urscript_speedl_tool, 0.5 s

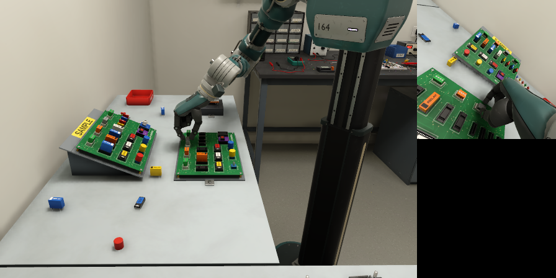R -59 406 859, 0 100 0, -100 0 -1, 2, tips 15 37 123, 16 62 124, 7 45 63, -10 42 56, -22 41 51. Base. Camera 456, 0 44 90, 100 -1 0

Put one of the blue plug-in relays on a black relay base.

speedl(in_tool([-0.121, 0.045, -0.041, 0.00, 0.00, -0.68]), a=5)
rq_move(204)
set_thumb([0.000, -0.026, 0.003])
set_index([-0.002, 0.015, 0.001])
set_middle([-0.002, -0.002, 0.020])
set_ring([0.000, -0.003, 0.015])
set_little([0.000, -0.003, 0.009])
set_base([0.000, 0.000, 0.000])
